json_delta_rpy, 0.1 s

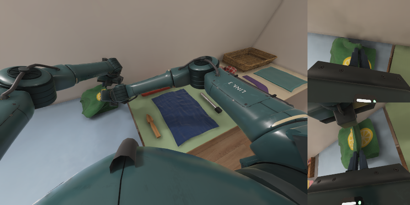R 550 147 96, 59 50 -64, 21 -86 -47, 7. L 681 180 97, 40 51 -76, 23 -86 -45, 7. Base. Head -12 48. Camera 106 -17 507, 65 -14 -74, -21 -98 0

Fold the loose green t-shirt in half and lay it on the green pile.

{"right": {"position": {"x": 2.1, "y": -3.9, "z": -3.3}}, "left": {"position": {"x": 1.4, "y": -3.4, "z": -3.7}, "grip": 0.05}}
